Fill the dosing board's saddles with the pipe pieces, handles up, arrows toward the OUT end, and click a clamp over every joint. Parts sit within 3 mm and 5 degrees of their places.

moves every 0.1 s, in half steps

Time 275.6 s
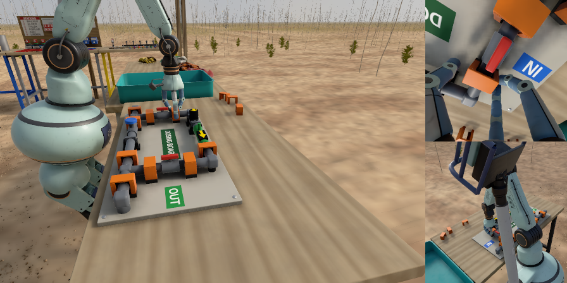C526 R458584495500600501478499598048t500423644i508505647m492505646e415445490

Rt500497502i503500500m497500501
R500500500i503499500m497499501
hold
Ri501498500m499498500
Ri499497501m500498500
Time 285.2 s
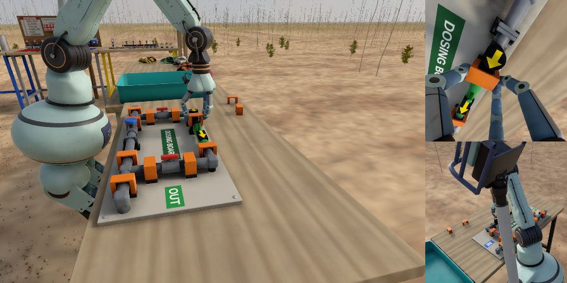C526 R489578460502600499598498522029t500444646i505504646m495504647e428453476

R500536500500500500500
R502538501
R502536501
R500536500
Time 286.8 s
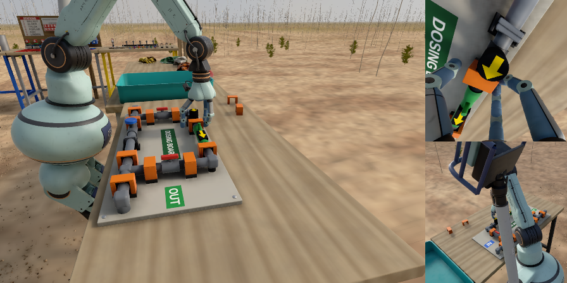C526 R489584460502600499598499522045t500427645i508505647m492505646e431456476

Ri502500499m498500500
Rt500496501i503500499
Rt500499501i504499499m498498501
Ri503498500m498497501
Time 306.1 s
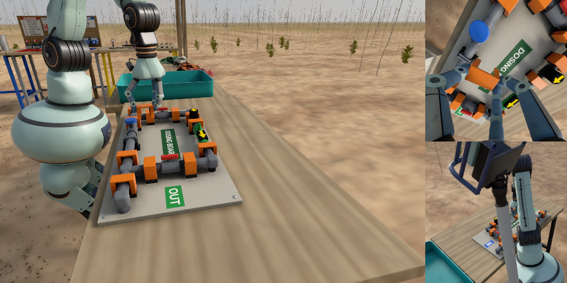C526 R451562440500600501593499538029t500444646i505504646m496504646e400438475

R447536438499524502500
R466540459499516502500
R485536480
R497526495
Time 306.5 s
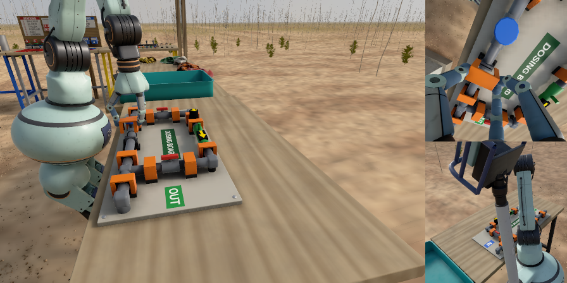C526 R440570428500600501597500523029t500444646i505504646m496504646e403440469

R500514500497500500500
hold
hold
hold
hold
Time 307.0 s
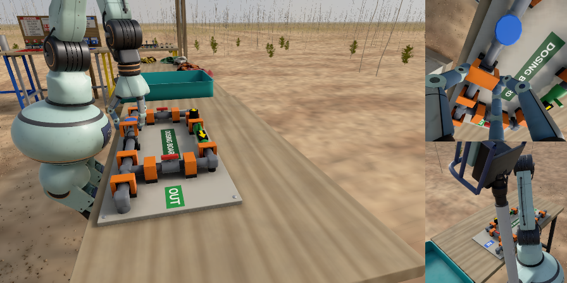C526 R440572428500600500597500523029t500444646i505504646m496504646e404441468

R500502500
R498508499498500499500
R498514499
R498516499
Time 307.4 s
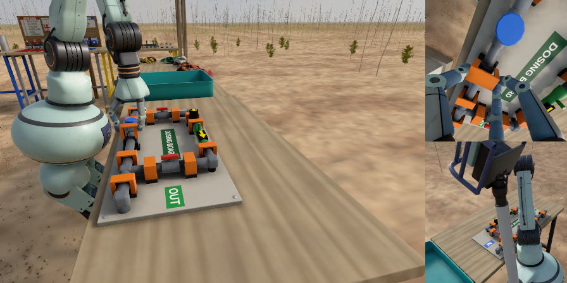C526 R440574428500600499597500523029t500444646i505504646m496504646e405441468

R500522500
R500526500
R500532500
R500536500
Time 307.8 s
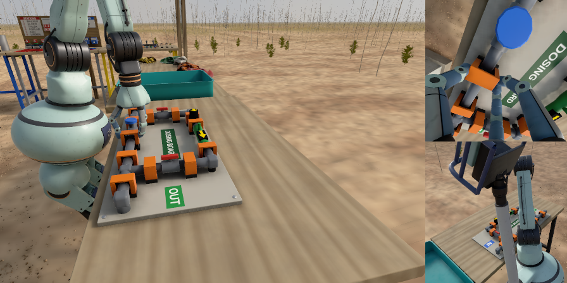C526 R440580428500600499597500523029t500444646i505504646m496504646e409443465

R502538501
R502534501
R500534500501500498500
Ri460476453m540476452
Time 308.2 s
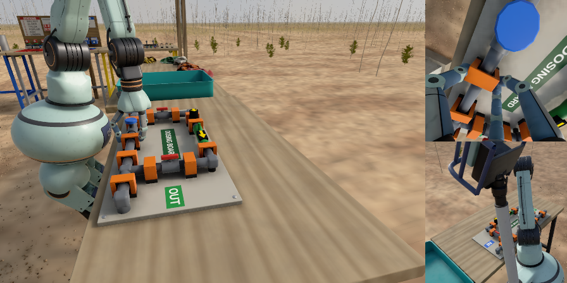C526 R440583428499600499597501523029t500444645i505504646m496504646e412445462

R500520500t500546488
R500506500
R502504501
hold
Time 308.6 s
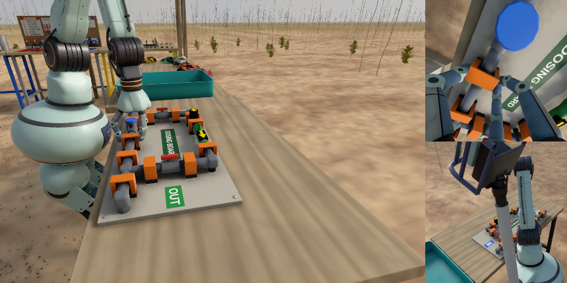C526 R440582428500600499597501523029t500444645i505504646m496504646e411445463

hold
Rt500502501i487491490m514491489
Rt500485500i504501501m496501501
Rt500484499
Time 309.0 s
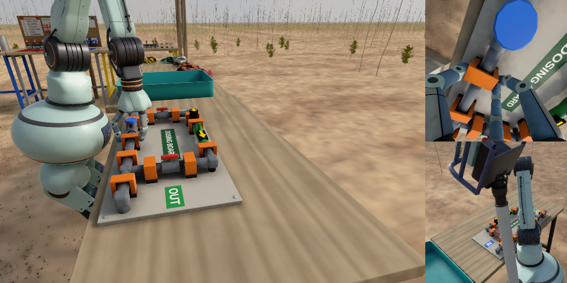C526 R440583428500600499597500523037t500436646i507504646m494504646e411445463

Rt500483498
Rt500490500
Rt500494501m498500500
Rt500496501i501500499m497500499
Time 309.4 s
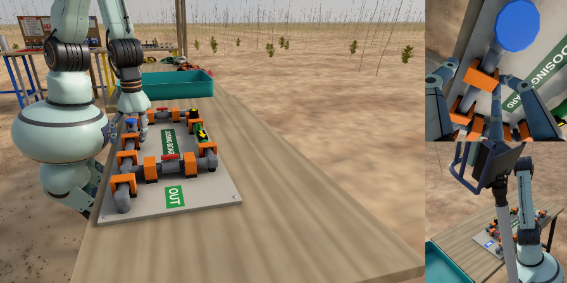C526 R440583428501600500597499523049t500422645i508505647m492505647e411445462

Ri502499499
Rt500499500
Ri501499500m500499500
Rm501500500
Ri499499501
Rt500515503i515508503m487508502
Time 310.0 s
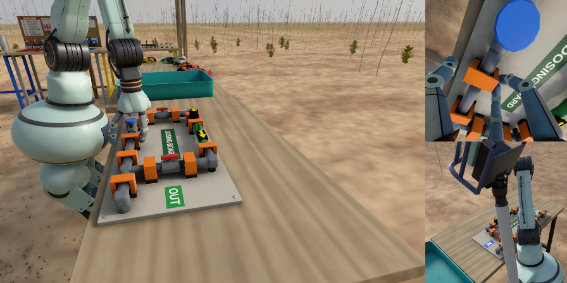C526 R440583428501600500597499523052t500420646i509505646m490505646e411445462

R503498500t500523501i549529496m460523500
R504490501t500508500i557533495m452528500
R504470501t500486499i548528496m452528498
R502448501i526515499m469518498
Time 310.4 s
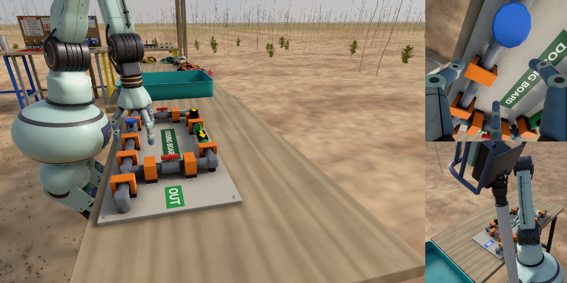C526 R441578428501600500597499523132t500426647i566538646m439535648e410444464

R500416500t500490500i510506501
R497390500t500495499
R497386500
R500394500t500498500
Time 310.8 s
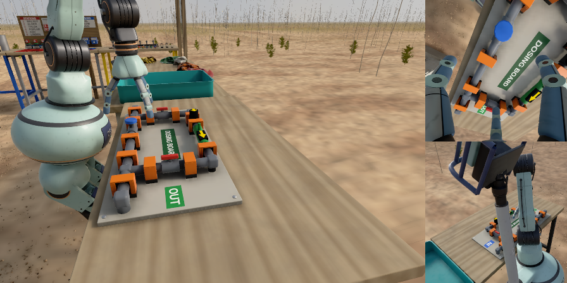C526 R441556428501600500597499523142t500417646i572541647m429541647e396437475

R500428500
R500464500
R500486500
hold
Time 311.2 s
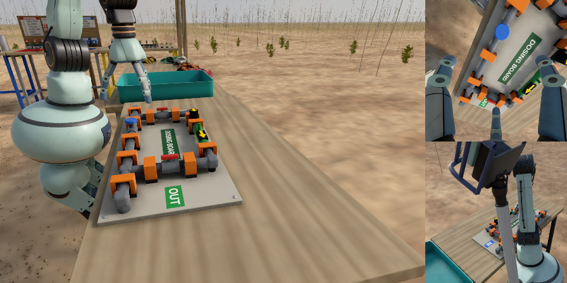C526 R441548428501600500597499523142t500418647i571541647m429541647e391435480

R500500500
hold
hold
hold
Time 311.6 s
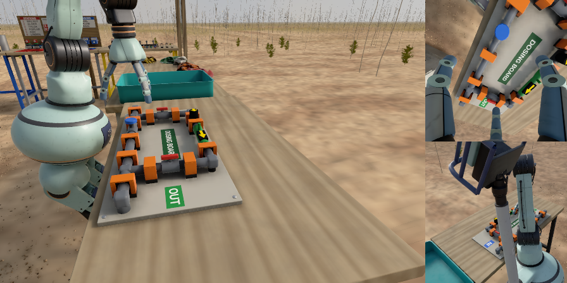C526 R441548428501600500597499523142t500418647i571541647m429541647e391435480

hold
hold
hold
hold
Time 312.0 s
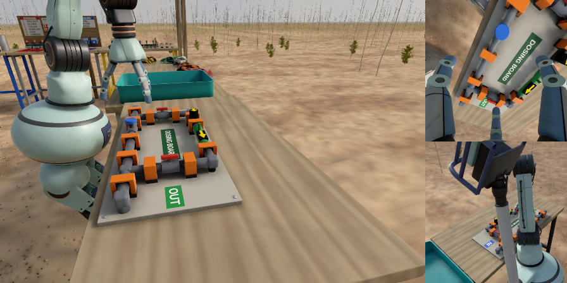C526 R441548428501600500597499523142t500418647i571541647m429541647e391435480

done
